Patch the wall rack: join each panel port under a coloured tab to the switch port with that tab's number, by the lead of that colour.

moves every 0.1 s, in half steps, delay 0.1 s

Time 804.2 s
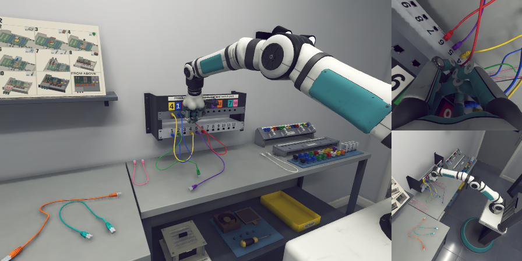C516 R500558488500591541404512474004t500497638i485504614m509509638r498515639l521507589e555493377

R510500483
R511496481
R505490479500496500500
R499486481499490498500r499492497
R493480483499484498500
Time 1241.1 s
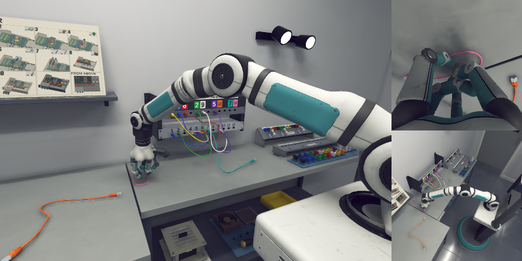C516 R447608447493598516409500458018t500482641i486505615m510514646r490513647l520507590e526504379

R507508493t500498502
R512504485500500500500t500498502
R517500479
R521498474t500499501m501500501
R523498470497500499500m501499502
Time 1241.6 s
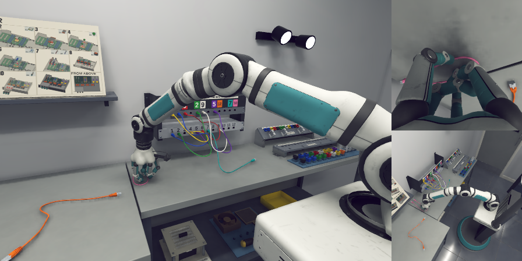C516 R449610445493598516409500458019t500479644i486505615m509513646r490513647l520507590e526503378

R525498469m501499502
R526500470m502499502
R529500468499500498500m504501502
R531500467m507503502
R532500466m508505502
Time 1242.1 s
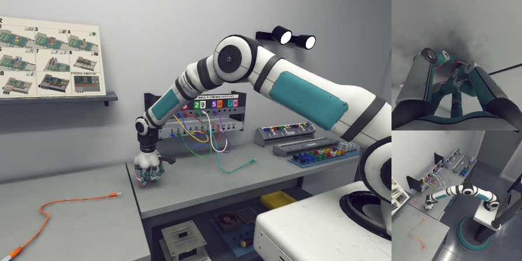C516 R454610438493599515409500458018t500478644i486505615m507511646r490513647l520507590e529494375

R535500466497500499500m507504501
R535500466m506505501
R535500466m505506501
R534500465499500498500m503506502
R534500465m501505503
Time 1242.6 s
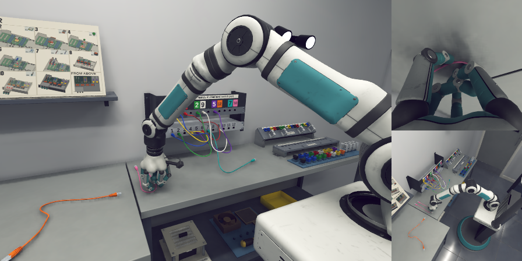C516 R464610428493599513409500458021t500478644i486505615m511514646r490513647l520507590e533486371

R532500466m497499501
R534500465497500499500m497494500
R534500465m499492500
R534500468499500498500m502491500
R530496470499500498500m505495501
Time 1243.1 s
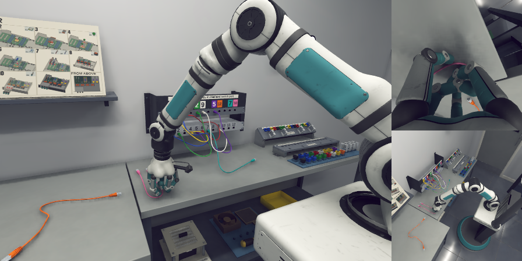C516 R472611419494599512409500458018t500478644i486505615m506511646r490513647l520507590e536479367

R521488481m508501502
R508478494m506506502
R497468507m501507501
R486458512m498505500
R473450511504500502500m497502499
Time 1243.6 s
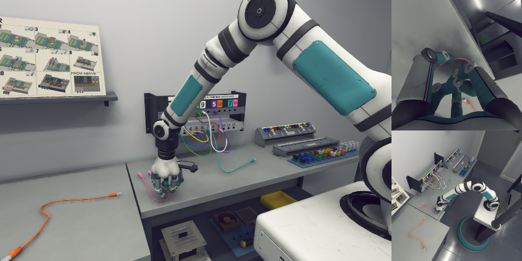C516 R476607415495599511409500458020t500478644i486505615m513511647r490513647l520507590e539474365

R467446508507500503500
R462444509507500503500
R464448507504500502500
R478466503
R494486502
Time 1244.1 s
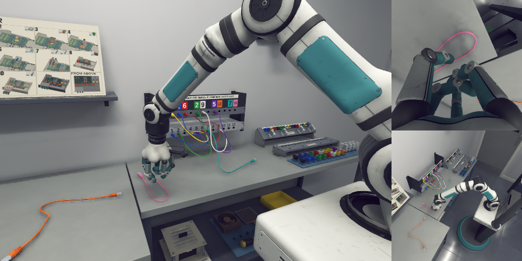C516 R467594418493599515409500458020t500478644i486505615m510513646r490513647l520507590e540472362

hold
hold
hold
R481498515505494504500t500513489i536488532m495495488r504495489l467489550
R461498531511490505500t500510489i597468533m497497487r503497487l405468561
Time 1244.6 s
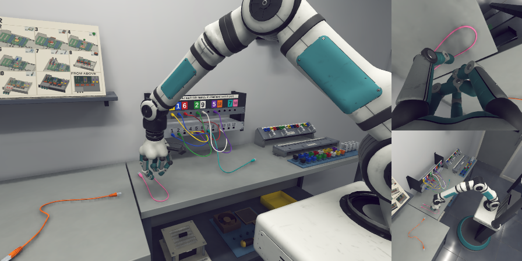C516 R465592419493598516410500457019t500479644i486504615m510512646r491513646l520507590e540472362

R452498540511488505500t500503491i617463514m502503492r498503492l370457534
R455498537511490505500t500494496i592471491m504504494r496506495
R474498522508494504500t500494498i546486481m504505497r496505497
Ri516495488
Ri508497493l491497493
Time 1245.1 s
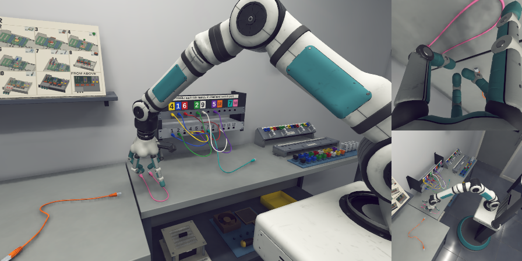C516 R454592427487597523413500450019t500482633i602467638m511514633r489514633l393465634e535478365

Ri506498495
hold
hold
Ri504499497
Ri504499497
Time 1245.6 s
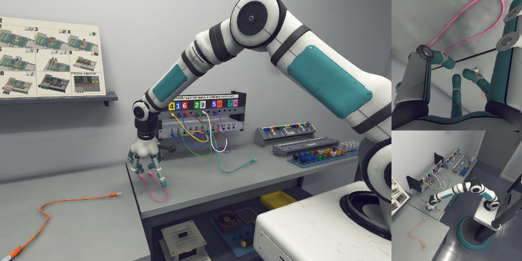C516 R455592427487596523413500450022t500481633i608465634m511515633r489515633l387463629e535478365

Ri504499496
Ri503499497
Ri506498494l498500497
Ri498500501l507502506
Ri494502505l517506513
Rl518506513
Ri498501501l518506512
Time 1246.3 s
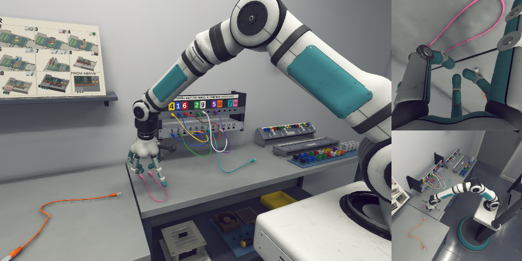C516 R455592427487596523413500450022t500481633i607465634m511515633r489515633l392465634e535478365

Rl519506510
Rl520506508
Rl520506507
Ri505498496l520507506
Rl521507504
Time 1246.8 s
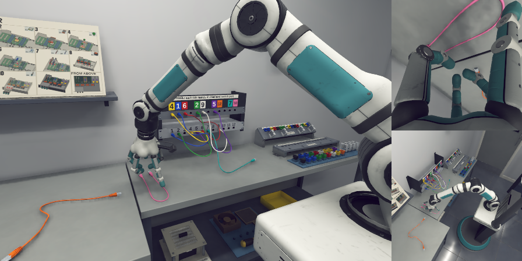C516 R455592427487596523413500450022t500481633i601467639m511515633r489515633l422474649e535478365

Rl521507503
Ri503499498l521507501
Rl521507499
Ri504499497l520507498
Ri492503505l520507496
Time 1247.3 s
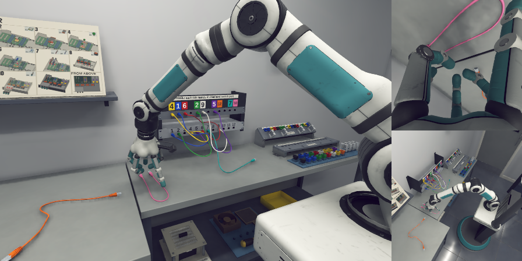C516 R455592427487596523413500450022t500481633i605466636m511515633r489515633l452485654e535478365

Ri489504507l520506495
Ri481506511l519506494
Ri481506510l519506492
Ri480506508l518506491
Ri480506507l517505490
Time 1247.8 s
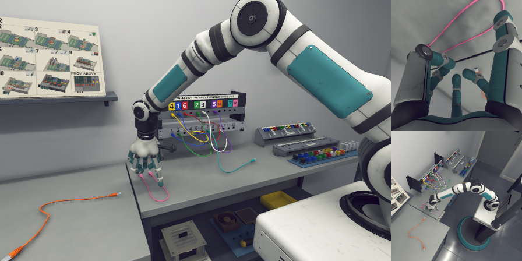C516 R455592427487596523413500450021t500482633i589471646m511515633r489515633l481494646e535478365

Ri479507505l516505489
Ri479507504l515505488
Ri479507502l514505487
Ri479507501l513504486
Ri479507499l512504485
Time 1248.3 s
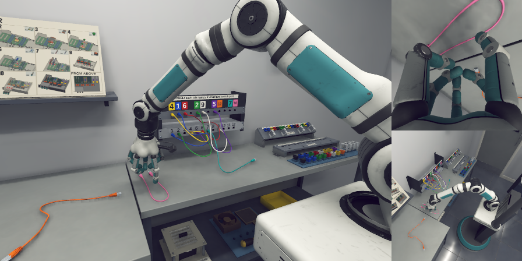C516 R455592427487596523413500450022t500481633i558481654m511515633r489515633l505502630e535478365

Ri479507498l511504484
R499498503i480507496l508503486
R486502515501496502500i480506495l505502488
R470508527504494502500i481506493l502501491
R462510533505494504500i481506492l501500492
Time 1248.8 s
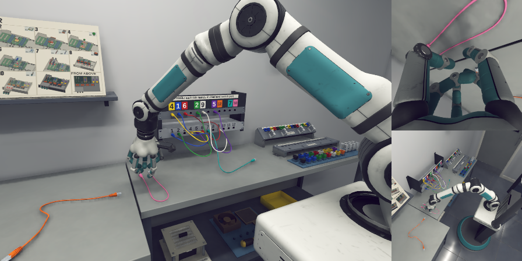C516 R453592428487596523414500449022t500481633i528491651m512516633r489515633l520506609e535479365

R460510534505494504500i482506491l500500493
R460510534505494504500i483506489l500500493
R461510536505494504500i484505488l500500493
R463510535506494506500i485505487l499500493
R465508531505494504500i486505486
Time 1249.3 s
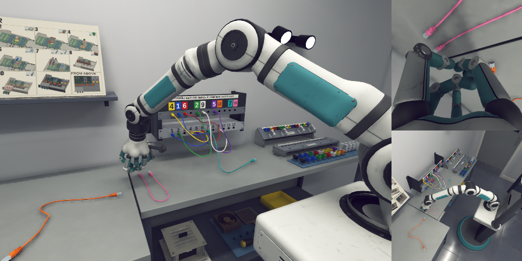C516 R442596438483595526417500445022t500481632i501500637m512516633r489515633l521507598e528490370

R479504519504496502500i487504485
Ri490503487
R502496499i493503489
Ri495502490
Ri496502491
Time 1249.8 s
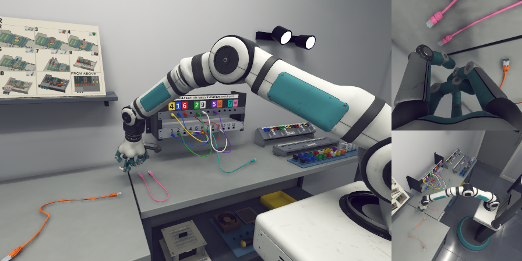C516 R437598443480594528418500442022t500482633i486504620m512516633r488516633l520507592e526496372

Ri496501491
Ri496501490l500499502
Ri496501490
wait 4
R502496499
hold
hold
hold
R519512504495504496500
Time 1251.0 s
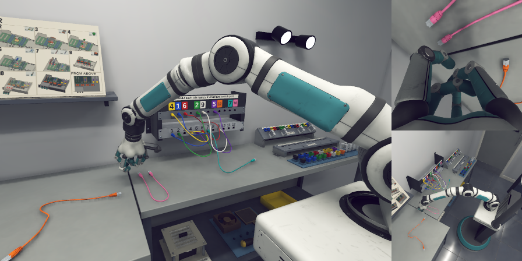C516 R436597442480594528418500442022t500481632i486505615m512516633r488516633l520507590e526496372

R534528508488506493500
R537538511487508492500
R533536509488506493500
R520532508492504496500
R509528506496502498500
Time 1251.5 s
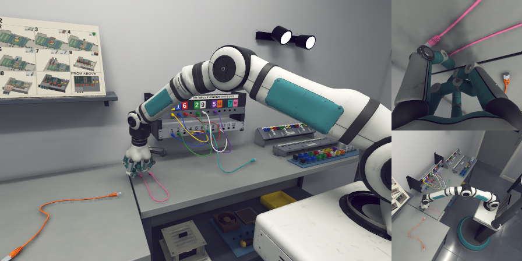C516 R444606445487597520416500446022t500481632i486505615m512516633r488516633l520507590e526500376

R502524506
R501518504
R501512502
R503508501
R503508501
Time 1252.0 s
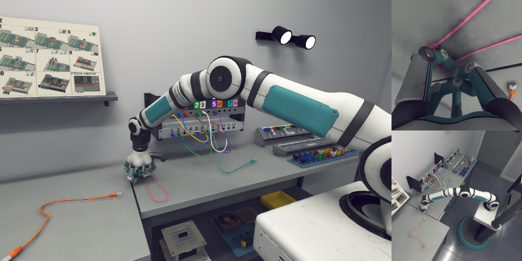C516 R444612446488597519415500447022t500481633i486505615m512516633r488516633l520507590e524505378

R503508501
R502504499
hold
R502498503
R500498510
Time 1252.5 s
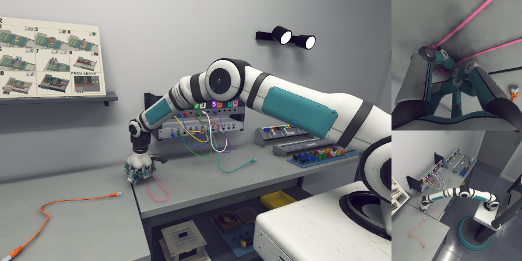C516 R443613446488597519415500447022t500481632i486505615m512516633r488516633l520507590e524507378

R498498516
R498496516
R499496513
R499498513
R497498514
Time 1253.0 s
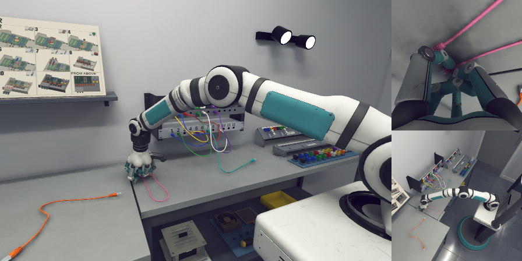C516 R443613450488597519415500447022t500481632i486505615m512516633r488516633l520507590e524510380

R497496514
hold
hold
hold
hold
R502500499
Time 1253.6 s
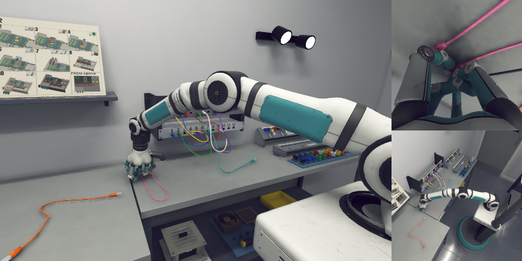C516 R442613452488597519415500447022t500481632i486505615m512516633r488516633l520507590e524514381

hold
hold
hold
R504500499
hold
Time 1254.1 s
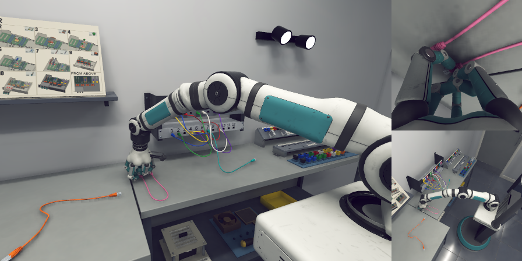C516 R442613452488597519415500447022t500482632i486505615m512516633r488516633l520507590e523514381

Rt500502502m495493501r505493501
Rt500512505m495493501
Rt500517499m495493501r505493501
Rt500523488m495493500r506492498
Rt500525481m495493500r506491497
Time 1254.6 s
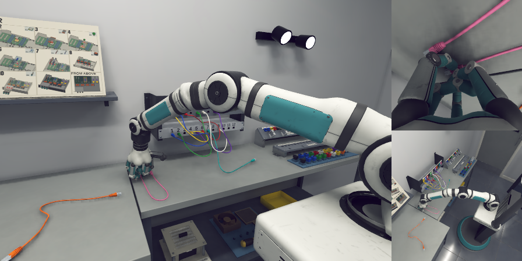C516 R442613453488597519415500447009t500490637i486505615m507510635r492513637l520507590e524514381

Rt500525481m494490496r505489496
Rm494489494
Rt500525480m494488492r504487493
Rt500525480m494488492
hold
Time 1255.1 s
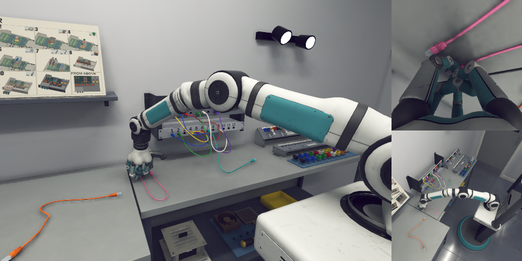C516 R442612453488597519415500447008t500493639i486505615m506511637r493515640l520507590e524513381

Rt500525480
hold
hold
R497512495t500515488
R496512493497500499500m496489493
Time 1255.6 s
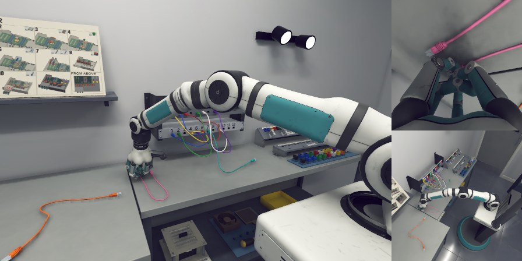C516 R442612453488597520415500447008t500495640i486505615m506512638r492517641l520507590e524513381

R497508492
R502500492
R502492489
R505484489
R504478492
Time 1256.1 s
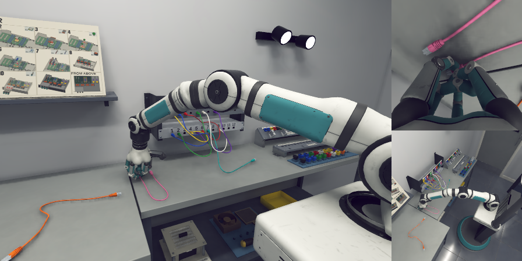C516 R441612451488598518415500447008t500494641i486505615m506511638r493516641l520507590e524513381

R507478496
R505486497
R503492498
hold
hold
R505494497
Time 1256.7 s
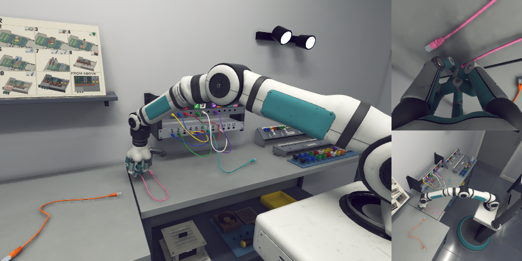C516 R442608451488598518415500447007t500495641i486505615m506511638r493516641l520507590e524509380

R508488494
R513480491503500501500
R517476489
R522470485503500501500
R525464483501500502500
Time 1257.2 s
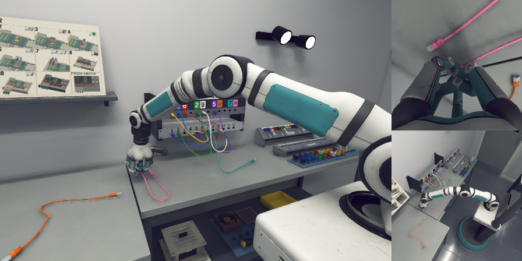C516 R444605449488597520415500447008t500495641i486505615m506511638r492516641l520507590e526504379

R528450481502500503500
R533438480
R539424476501500504500
R543416474
R547406473498502504500
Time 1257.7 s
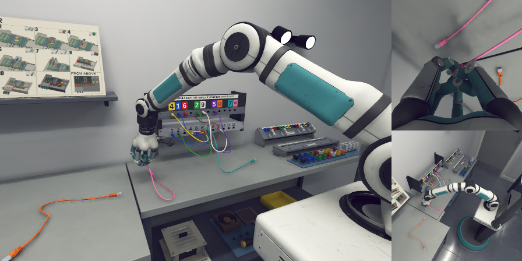C516 R451592444485597521415499447008t500494641i486505615m506511638r493516641l520507590e533487373

R547398473498502504500
R548390477498502504500
R548384477499502506500
R547376480497502507500
R546372483499500506500
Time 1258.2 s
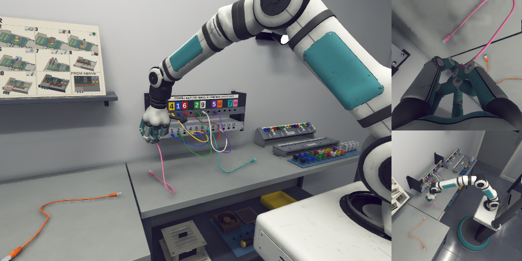C516 R463564438481596521415494448007t500495641i486505615m506511638r493516641l520507590e548467363

R546370486499500506500
R547370487502500506500
R550374492503500505500
R555378499505500504500
R562388506507500503500
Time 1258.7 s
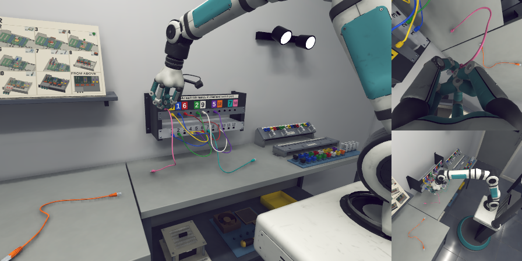C516 R474533434475595522415490448007t500495641i486505615m506511638r493516641l520507590e565455352

R570398511508500502500
R579410517510500500500
R587418521509498499500
R594432525509498496500
R601444531510498493500
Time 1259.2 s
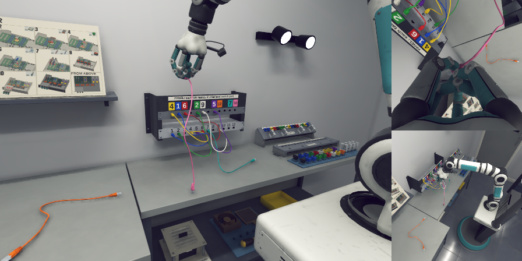C516 R494504438473592529415492447008t500494641i486505615m506511638r493516641l520507590e577450343

R608458535509498492500
R613468539508498490500
R616478542508498487500
R614486546508498487500
R612490547508496487500
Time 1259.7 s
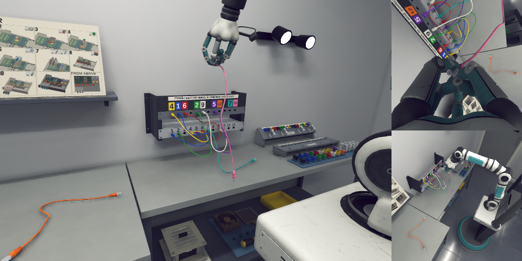C516 R523494449480591536417503445007t500495641i486505615m506511638r493516641l520507590e585449338

R607492548505496487500
R601494545505496487500
R595498544505496487500
R591498545505496487500
R585498544504496488500
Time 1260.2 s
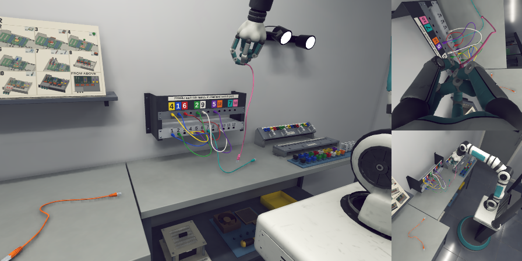C516 R550492462488591540420515442008t500494641i486505615m506511638r493516641l520507590e587449340

R580500543504496488500
R574500542504496488500
R569500541502496489500
R566500540500496490500
R559502537502496492500
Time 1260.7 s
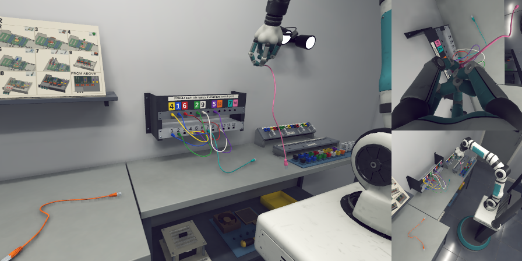C516 R571492474496591542425525439008t500494641i486505615m506511638r493516641l520507590e588451348

R555502535502498492500
R551500533501498494500
R546500532501496494500
R542500530501496494500
R540500526500498493500
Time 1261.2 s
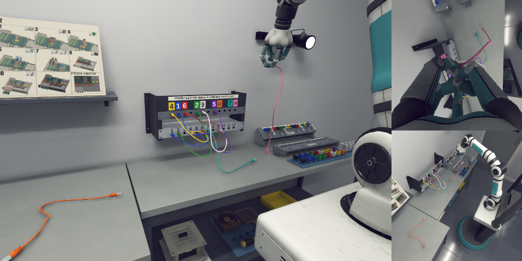C516 R584493483500591542428529437007t500495641i486505615m506511638r493516641l520507590e589453357

R536502521501498494500
R530502519499498496500
R525500515501498497500
R519500514501498497500
R516500509
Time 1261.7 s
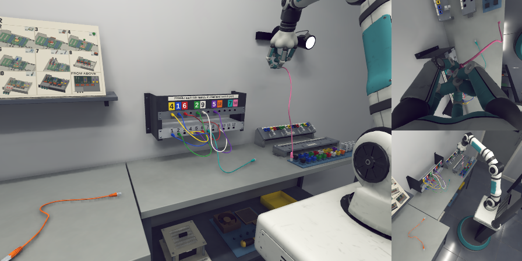C516 R593494491504591542431533435008t500494641i486505615m506511638r493516641l520507590e591456364

R512500507501500497500
R509500503
R507500503
hold
hold
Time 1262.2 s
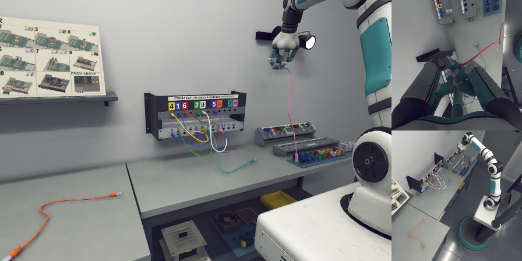C516 R596494493505591542432534435008t500494641i486505615m506511638r493516641l520507590e591457366

hold
hold
hold
hold
R499498496
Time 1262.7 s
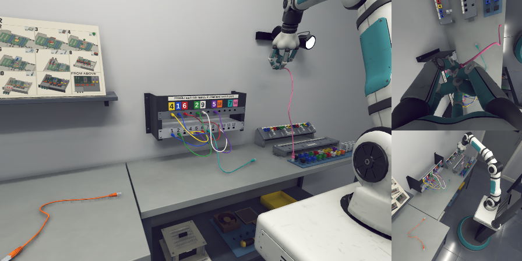C516 R596495493505591542432534435007t500495641i486505615m506511638r493516641l520507590e591457367

hold
R501498497
hold
hold
hold
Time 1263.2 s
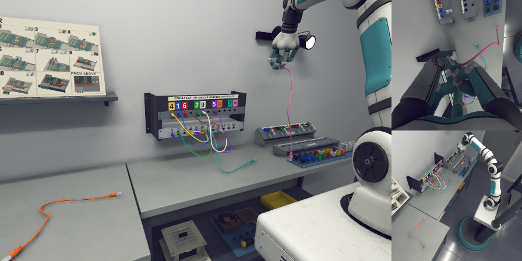C516 R596495493505591542432534435008t500494641i486505615m506511638r493516641l520507590e591457366

hold
hold
hold
hold
hold
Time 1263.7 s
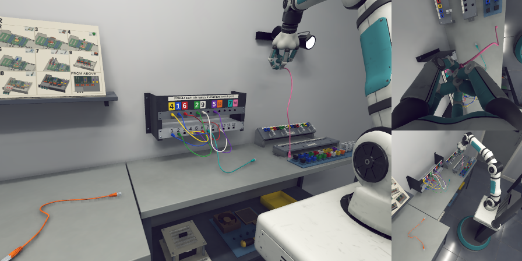C516 R596495493505591542432534435008t500494641i486505615m506511638r493516641l520507590e591457366

hold
hold
hold
hold
hold
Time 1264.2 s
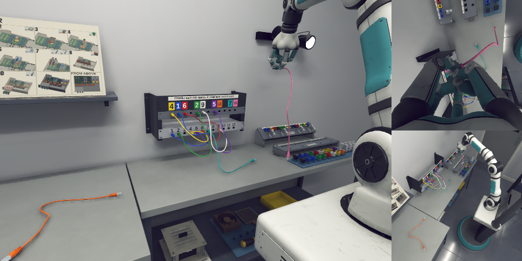C516 R596495493505591542432534435007t500495641i486505615m506511638r493516641l520507590e591457366

hold
hold
hold
hold
hold
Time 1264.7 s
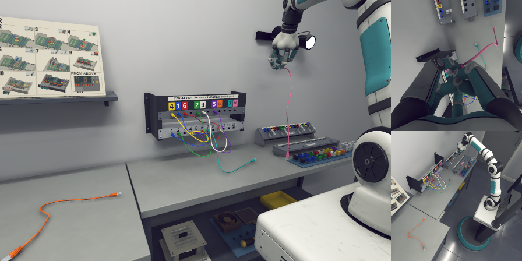C516 R596495493505591542432534435008t500494641i486505615m506511638r493516641l520507590e591457366

hold
hold
hold
hold
hold
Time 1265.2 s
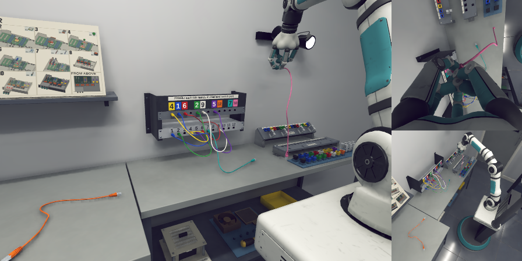C516 R596495493505591542432534435008t500494641i486505615m506511638r493516641l520507590e591457366

hold
hold
hold
hold
hold
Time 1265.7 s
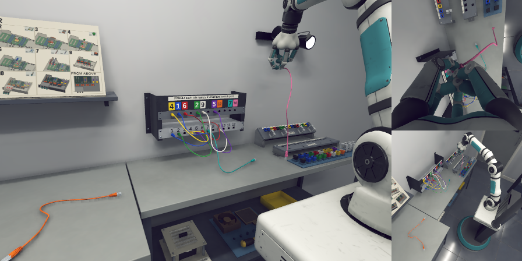C516 R596495493505591542432534435007t500495641i486505615m506511638r493516641l520507590e591457366

hold
R498508504498498501500
R495518511
R495524513498500501500
R493522512498500501500
R492522510498500501500
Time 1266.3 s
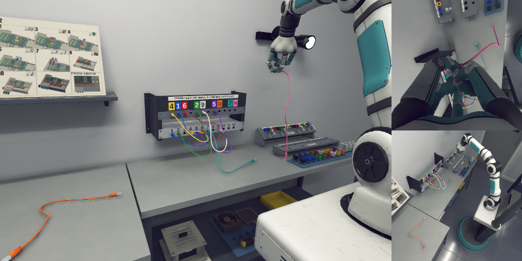C516 R595499495504591541432533434008t500494641i486505615m506511638r493516641l520507590e591458369

R491520508498500501500
R491520504497500502500
R487518499
R478518493498500501500
R468520488499500503500
